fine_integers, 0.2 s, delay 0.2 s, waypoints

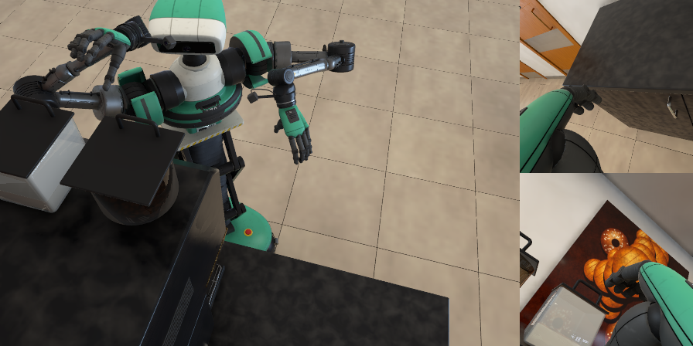R 248 -311 703, 68 -68 -26, 19 -18 97, 90, tips 15 -6 124, 21 100 125, 4 99 125, -13 100 122, -28 99 105. L 353 140 292, -2 -4 -100, -100 5 1, 96, tips 15 23 118, 21 -116 118, 4 -117 119, -13 -117 115, -28 -113 96. Camera 1039 -364 1314, -50 30 -81, 50 87 1
24811,-31123,70268,17259,7169,5450,9033,1501,-589,12436,2075,9955,12548,392,9932,12503,-1262,10008,12186,-2793,9931,10498,35303,14030,29234,21432,-22463,255,9600,1545,2290,11758,2100,-11619,11759,389,-11650,11925,-1301,-11707,11516,-2799,-11320,9581

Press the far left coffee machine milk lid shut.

done
